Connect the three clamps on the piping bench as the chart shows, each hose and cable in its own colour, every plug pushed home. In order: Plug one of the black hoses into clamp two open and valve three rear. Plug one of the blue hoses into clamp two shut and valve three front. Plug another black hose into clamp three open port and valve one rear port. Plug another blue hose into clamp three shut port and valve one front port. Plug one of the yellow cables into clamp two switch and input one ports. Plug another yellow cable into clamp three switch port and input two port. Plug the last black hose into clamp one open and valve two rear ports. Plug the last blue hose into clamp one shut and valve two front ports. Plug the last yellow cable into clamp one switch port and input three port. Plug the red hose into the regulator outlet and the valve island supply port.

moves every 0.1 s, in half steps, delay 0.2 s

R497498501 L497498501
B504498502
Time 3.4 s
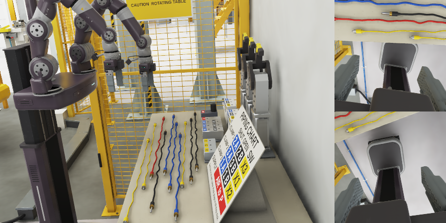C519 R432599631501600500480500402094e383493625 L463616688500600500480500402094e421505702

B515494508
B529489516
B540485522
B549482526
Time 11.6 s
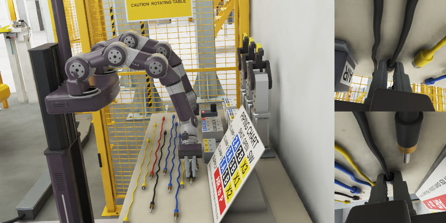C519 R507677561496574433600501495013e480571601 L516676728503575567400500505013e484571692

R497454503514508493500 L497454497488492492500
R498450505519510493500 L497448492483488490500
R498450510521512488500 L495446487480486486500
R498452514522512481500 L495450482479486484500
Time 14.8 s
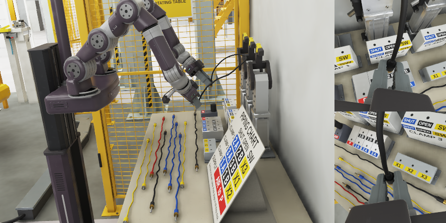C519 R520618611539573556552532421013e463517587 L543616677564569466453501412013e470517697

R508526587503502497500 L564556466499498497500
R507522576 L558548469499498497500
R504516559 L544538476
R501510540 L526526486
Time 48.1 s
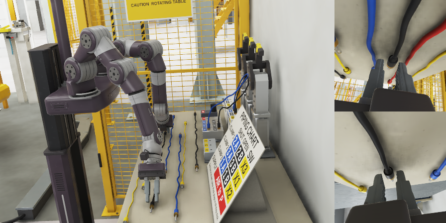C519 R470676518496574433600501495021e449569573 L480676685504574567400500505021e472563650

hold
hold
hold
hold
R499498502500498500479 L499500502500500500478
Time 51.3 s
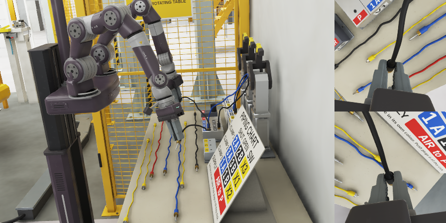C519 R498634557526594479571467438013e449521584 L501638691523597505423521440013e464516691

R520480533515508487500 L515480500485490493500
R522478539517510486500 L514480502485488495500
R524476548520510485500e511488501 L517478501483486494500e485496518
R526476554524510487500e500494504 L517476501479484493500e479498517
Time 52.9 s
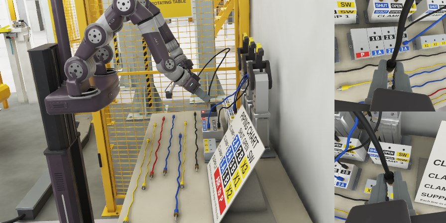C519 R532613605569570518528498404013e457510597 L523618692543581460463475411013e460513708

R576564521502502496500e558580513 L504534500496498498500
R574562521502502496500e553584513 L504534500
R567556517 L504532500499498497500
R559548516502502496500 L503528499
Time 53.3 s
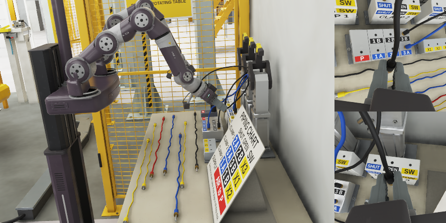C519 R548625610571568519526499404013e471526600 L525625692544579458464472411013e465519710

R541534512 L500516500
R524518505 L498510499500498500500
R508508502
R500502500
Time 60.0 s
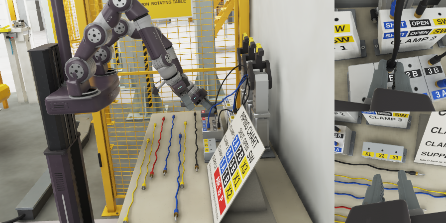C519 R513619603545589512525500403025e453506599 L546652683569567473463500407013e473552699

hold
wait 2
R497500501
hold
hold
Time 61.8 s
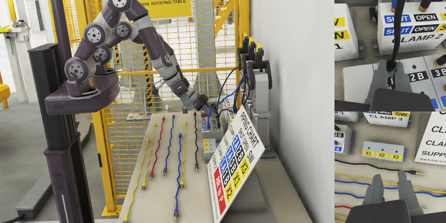C519 R512619603544589512525500403025e453507599 L548659683572563472463501407013e475560699

L495528502
L495524502
hold
hold
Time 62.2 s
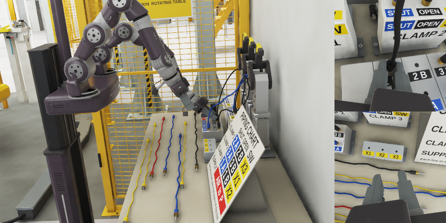C519 R512619603544589512525500403025e454507599 L548662683573562471463501407013e476564699

L495508502
L496500500
hold
hold
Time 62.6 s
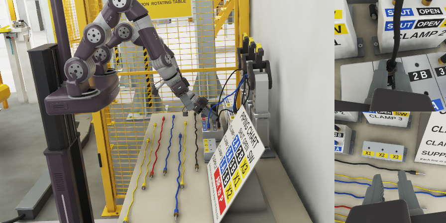C519 R512619603544589512525500403025e454507599 L548662683573562472463501407013e476564699

hold
hold
R496502494499498502500 L497500501499500502515
R494508484496494505500 L497498501499500502512
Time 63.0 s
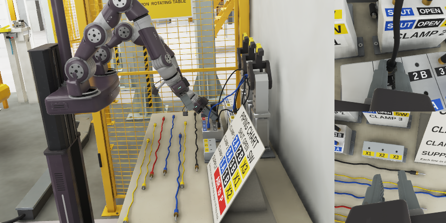C519 R512619603544589512525500403025e453507599 L548662683572563472463501407013e476563699

R490516469490490507500 L495498502
R488522455486486507500 L493494501
R484530444481482507500 L488492503502500501500
R483532437478480505500 L480488506503500503500
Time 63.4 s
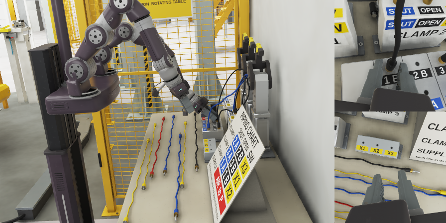C519 R511621599541591511530498405025e455508597 L548662683572564472463500407025e476563699

R484532433474480504500 L468480512504500511500
R484532433470480504500 L458472516506500516500
R482534434470480508500 L446460522508500521500
R477534435470480513500 L436450526510500526500
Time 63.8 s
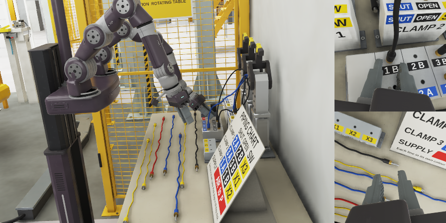C519 R508629584535594500546482413025e458512591 L542659685568568474464500407025e474558700

R481534432471478515500 L435452521510504526500
R483532431471478515500 L441458515509506524500
R483534431473478516500 L451472506511512518500
R483532431472478518500 L460486497511518514500
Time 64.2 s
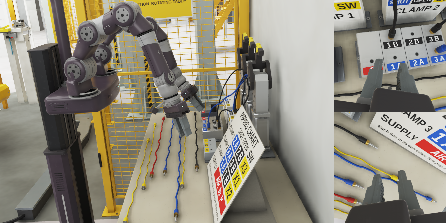C519 R504637569528595485562470427025e458520587 L529649690555581478462500408025e469541701

R483530431474478519500 L468500488511524514500
R483530431474478519500 L473510481511530514500
R484532433476478520500 L474514479514530513500
R482532433475478521500 L474514479516530514500
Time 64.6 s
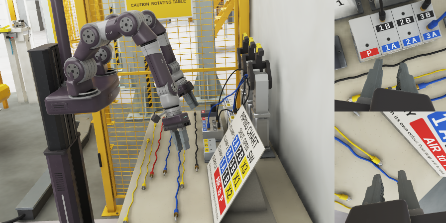C519 R501645553518594470577468445025e462528582 L521647688542588478449504414025e468533701

R482532433475480521500 L476514480517528512500
R482532433477480522500 L478514481517528510500
R482530433479480526500 L478514481521526507500
R482528434480482528500 L479514484524524505500
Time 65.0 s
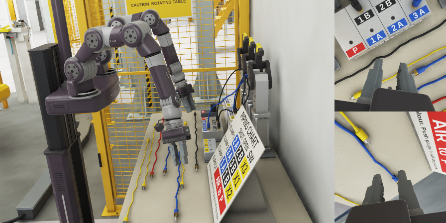C519 R498653538509589456590473465025e465537576 L516650684529594482430508429025e472532696

R482530434479484528500 L479514484527524504500
R482530434479484528500 L478514486530524503500
R485526441479484521500 L480512486528524502500
R488522450482484516500 L480512486528526502500
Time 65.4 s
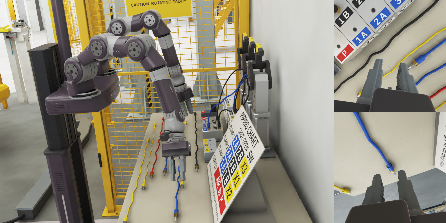C519 R494660523497583444597489480025e469548570 L512654680523597496418517446025e474533688

R492514465486488511500 L480512486527526504500
R494506480490492507500e480534504 L480512486528524506500
R497500492e472526514 L480512486527524508500
Re488512508 L480512486527526508500e504510473
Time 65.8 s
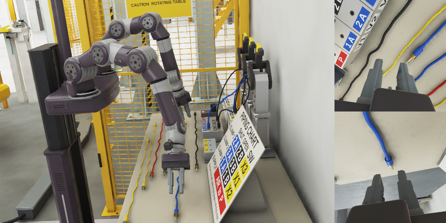C519 R492665513494576435600499490025e469559566 L509656676522597510409524465025e474535678

L482512485525526507500
L482512485527524508500
L482510485529524509500
L482510487529524509500
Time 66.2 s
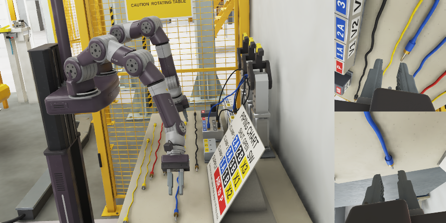C519 R492665512494575434600500492025e466562568 L505659673519595526403523488025e474539667

R497498501 L483510488530524507500
L484508486532524508500
L484508486532524508500
L485508484528526506500
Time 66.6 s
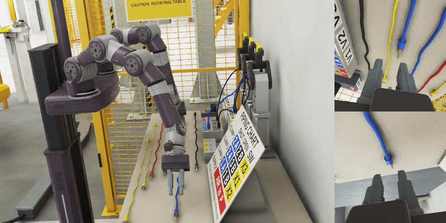C519 R492665512494575434600500492025e466561568 L501662669519587546402515513025e471545656

L486508487523524506500
L488506488519518506500
L491504491514512504500
L495502498508508502500
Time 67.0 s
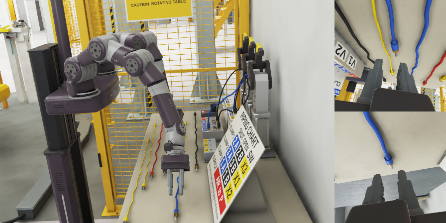C519 R492665512495575434600500492025e466562568 L498664665524577559406504533025e467553647

L496502500
L497500501500502500500
hold
hold
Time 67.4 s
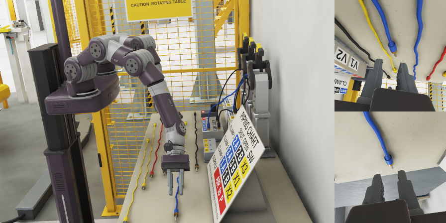C519 R492665512494575434600500492025e466562568 L497665664525574562407500538025e465557644

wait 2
R498496504 L498498504
hold
L498500504
L498500504
hold
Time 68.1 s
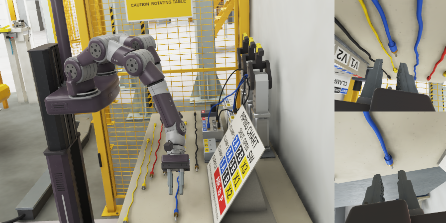C519 R492665512494575434600500492025e466561568 L497664664526574562408500538025e465556644

hold
R498506495500498500496 L500506509500500500504
R496516485500496500500 L505516518
R496526474500496500500 L508528526499498502500
R496534470500494500500 L508536530
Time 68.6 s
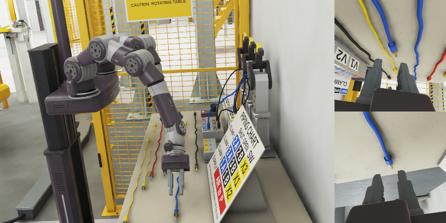C519 R492665512495575434600500492025e466562567 L497665664526574562408500538027e465557644

R495536478 L505538527
R495530487498498499500 L501532518
R497520492498498499500 L499522513
R497512497 L497512507
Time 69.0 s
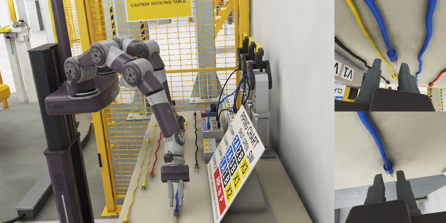C519 R491673505496575434600501495021e464570563 L499673670524574562407499537029e469564647

L497504503
hold
R498498504
hold
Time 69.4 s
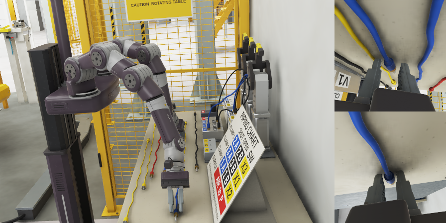C519 R491677504497574433600500496021e464574562 L499676672524574562407500537029e469567648

hold
R499496502500500500479 L499498502500500500471
hold
R497498503
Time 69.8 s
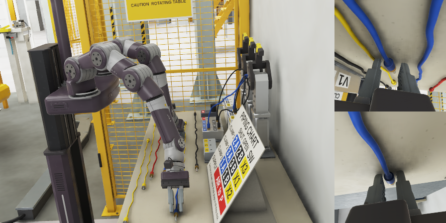C519 R491677504497574433600500496021e464574563 L499677672525574562407500537029e469567648

hold
hold
hold
R497494501 L498496504498498499500
R497486501501502498500 L498490504
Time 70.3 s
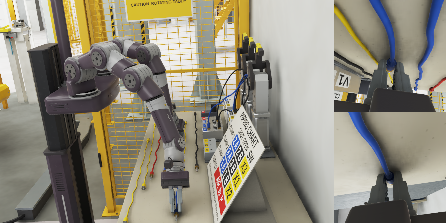C519 R491677504497574433600500496013e464574563 L499676671524574562407499537013e469567648

R499474502504504495500 L498476504495494498500
R500462504510506493500 L498462504490490498500
R501450512513508491500 L501454507486486498500
R504446524515510487500 L504450511480482495500
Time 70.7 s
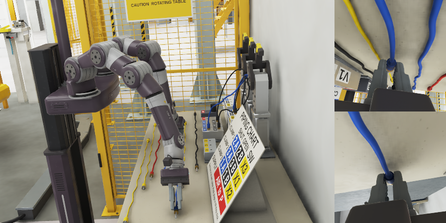C519 R491674504498576435600498494013e464571562 L499673672523576560406502534013e470564649

R509448539516512483500 L506452516477478494500
R511452553518514480500 L509456519475476493500
R514454561519514478500 L510460522474476490500
R515456564519512478500 L509462524472478489500
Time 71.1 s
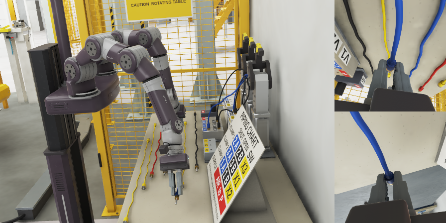C519 R493663511502583444598488486013e462557563 L501662674519585550402510519013e472550655

R516456567520514476500 L510460522472476489500
R516456567521514479500 L508460521474476490500
R517456565523514480500 L510462522475476488500
R517456565523516480500 L512462521475476488500
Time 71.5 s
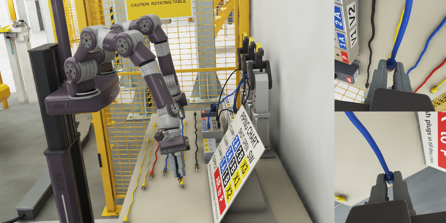C519 R497653525512589455593474473013e460544568 L503654678519592535402521498013e472537667

R518454566523516480500 L511462520475474488500
R518454567524516480500 L510460522475474488500
R518454567524516480500 L512460523473474488500
R518454567524514480500 L512460521473476488500
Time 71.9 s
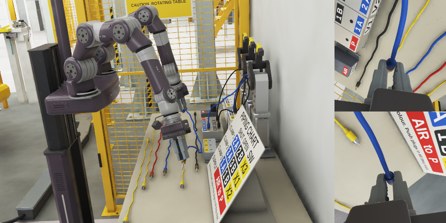C519 R501644538522592468584466458013e457532574 L506646683522595520407527475013e470527678

R519456570524514480500 L511462518474476490500
R520458573526516481500 L511464518473474492500
R522460576528516482500 L512466517473474492500
R525464580528514482500 L510468516473474492500
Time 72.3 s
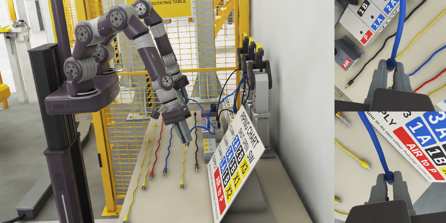C519 R505635551532593480574463444013e455522578 L509638687528596507415528455013e465519688

R528464583530514483500e503484512 L511468514472474494500e486482535
R526464587530512483500 L509468515471474496500
R524464588529512485500 L509468515471476496500
R526462587529514485500 L511468514471476496500
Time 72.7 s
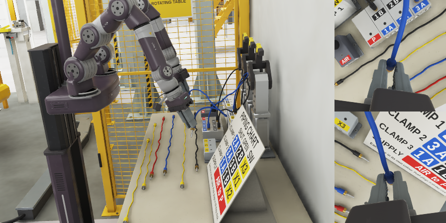C519 R512626568542591495562467429013e456513583 L512631690534594492428520434013e462514696

R528462583529514485500 L513468515471476500500
R528464583531512485500 L513468515470478504500
R530462584531510485500 L510470516469480506500
R528460583531510485500 L512468517470480504500
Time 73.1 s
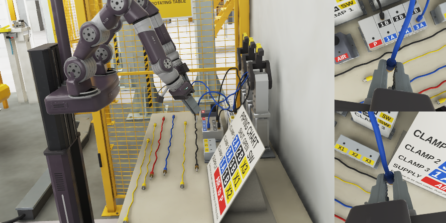C519 R518618587552585508550477417013e454509590 L515624694538590479442505418013e460511703

R530468578529510485500 L511472514471480502500
R536480571525508485500 L511480509474482499500
R547500561518506489500 L511494501481486498500
R559524549513506491500 L510510493487490499500
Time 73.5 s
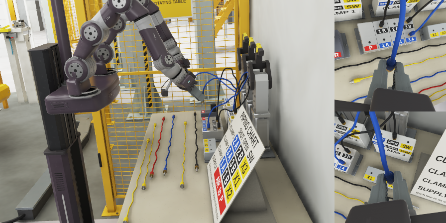C519 R525611604562575521541492409013e454507596 L518617697540584464456483412013e460509710

R570544539508504493500 L508522486492494498500
R575556532504502495500 L506530481496496498500
R576560530 L505534480
R577562529502502496500 L504536482499498497500
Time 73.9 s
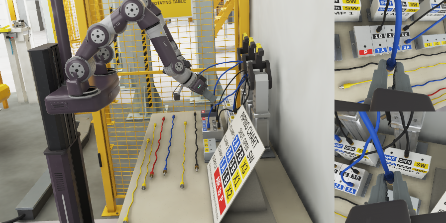C519 R540617617568569526537499407013e463516602 L521620696544580458463473411013e462513712

R572558526 L502534481
R564554525502502496500 L503528484498498499500
R551540519 L501522487498498499500
R532526512 L500514491
